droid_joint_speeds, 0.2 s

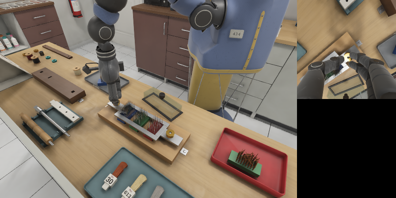R joints -6 127 -6 115 -61 27 -71, 551 -639 91, 0 0 -100, -98 -21 0, 13, tips 0 -18 177, 15 18 178, -15 18 178. Torso joints 496. Base. Camera 1036 -486 512, -75 -3 -66, -3 100 -1

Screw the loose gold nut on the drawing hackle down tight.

[0.01, 0.15, -0.14, 0.05, 0.23, 0.05, -1.76, 0.97, 0.000, 0.002, 0.001, 0.000, 0.002, 0.001, 0.000, 0.011, 0.000, 0.000, 0.000, 0.000, 0.00]
